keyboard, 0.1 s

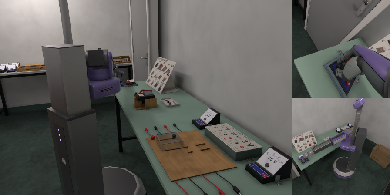R -287 561 2321, 0 100 -1, 76 1 65, 17, tips 14 32 122, 24 63 123, 6 65 122, -8 28 66, -17 31 57. Base. Camera 606, -1 31 95, 100 4 0

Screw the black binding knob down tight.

> r1 q10 z7 thumb 0 -1 0 index 0 1 0 middle 0 1 0
